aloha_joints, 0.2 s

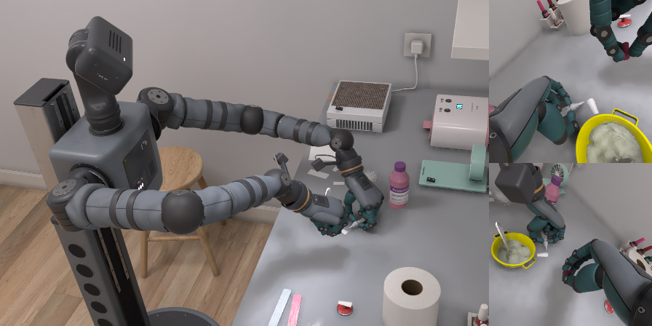R joints 103 10 -115 83 -110 42 -110, 528 79 72, 0 12 -99, 93 37 4, 2, tips 16 38 125, 24 56 125, 7 55 126, -10 42 57, -22 42 51. L joints 60 36 -55 58 83 -59 -18, 581 185 -4, -11 -17 -98, -86 51 1, 2, tips 18 -34 106, 19 -58 107, 6 -45 63, -10 -42 56, -22 -42 51. Torso joints 605. Camera 768 -909 1041, -32 74 -60, 94 32 -11
[1.056, 0.628, -0.958, 1.015, 1.456, -1.024, -0.319, 0.02, 0.018, -0.034, 0.106, 0.019, -0.058, 0.107, 0.006, -0.045, 0.063, -0.010, -0.042, 0.056, -0.022, -0.042, 0.051, 1.797, 0.168, -2.014, 1.455, -1.921, 0.733, -1.924, 0.02, 0.016, 0.038, 0.125, 0.024, 0.056, 0.125, 0.007, 0.055, 0.126, -0.010, 0.042, 0.057, -0.022, 0.042, 0.051, 0.605]

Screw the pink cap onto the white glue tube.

[1.056, 0.628, -0.958, 1.015, 1.456, -1.023, -0.319, 0.00, 0.018, -0.039, 0.104, 0.020, -0.052, 0.105, 0.006, -0.045, 0.063, -0.010, -0.042, 0.057, -0.021, -0.041, 0.051, 1.815, 0.247, -1.990, 1.566, -2.003, 0.758, -1.707, 0.00, 0.017, 0.050, 0.120, 0.022, 0.050, 0.123, 0.006, 0.048, 0.123, -0.011, 0.043, 0.056, -0.022, 0.042, 0.051, 0.605]
